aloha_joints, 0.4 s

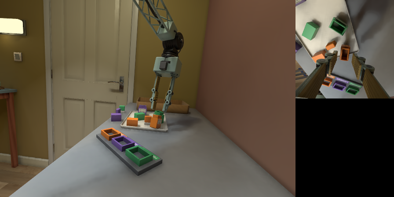R joints -5 60 58 -3 78 -10, 956 56 117, -27 -8 -96, 27 -96 0, 49. Torso joints 143. Base. Camera 441 -385 252, 69 71 -15, 72 -69 8
[-0.081, 1.039, 1.017, -0.056, 1.363, -0.177, 0.28, 0.143, 0.000, 0.000, 0.000]

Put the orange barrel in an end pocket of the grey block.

[-0.079, 1.030, 1.080, -0.060, 1.297, -0.182, 0.28, 0.143, 0.000, 0.000, 0.000]
